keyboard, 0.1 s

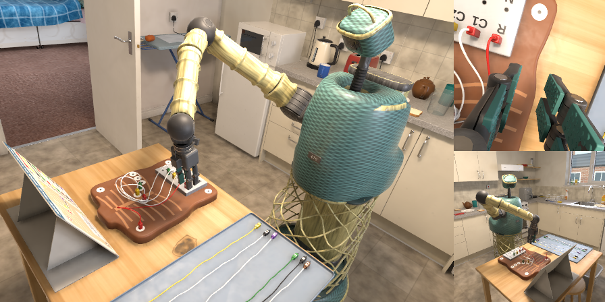R -51 691 925, 14 98 16, 73 0 -68, 30. Base. Camera 846, 6 51 86, 99 -12 0

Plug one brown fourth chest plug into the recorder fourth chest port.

> d20 f2 s12 i2 l2 z5
